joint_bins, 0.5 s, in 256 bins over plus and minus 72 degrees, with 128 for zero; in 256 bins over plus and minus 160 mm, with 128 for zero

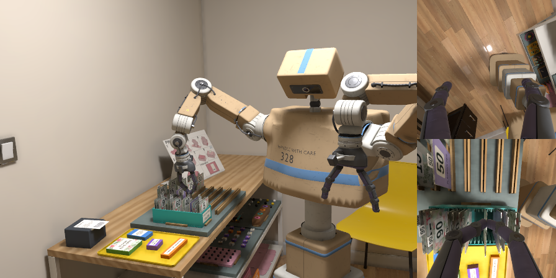R joints -25 129 3 119 -57 23 15, 251 -474 146, -18 -2 -98, -46 88 6, 0, tips 0 -6 145, 0 5 145. L joints 144 46 -109 129 -83 40 -100, 287 291 295, 0 0 -100, 0 -100 0, 126, tips 0 75 146, 0 -74 147. Torso joints 480. Base. Camera 1202 824 659, -63 -76 -18, -77 64 -5

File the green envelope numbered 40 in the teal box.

125 127 128 127 129 126 128 0 128 126 130 128 131 131 128 128 128 128 128 128 128 255 128 128 128 128 128 128 128 128 128 128
